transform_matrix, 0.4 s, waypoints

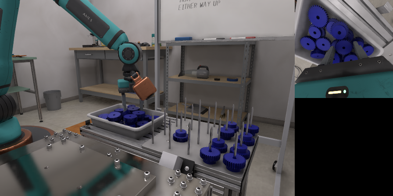R 679 126 55, 1 3 -100, 88 48 2, 58. Camera 960 -615 300, -27 93 -25, 96 28 -1
matrix: -0.480 0.877 0.005 0.679 0.877 0.480 0.026 0.126 0.021 0.017 -1.000 0.055; gripper: 0.058

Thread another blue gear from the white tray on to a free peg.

matrix: -0.480 0.877 0.007 0.679 0.877 0.479 0.026 0.126 0.020 0.018 -1.000 0.055; gripper: 0.042
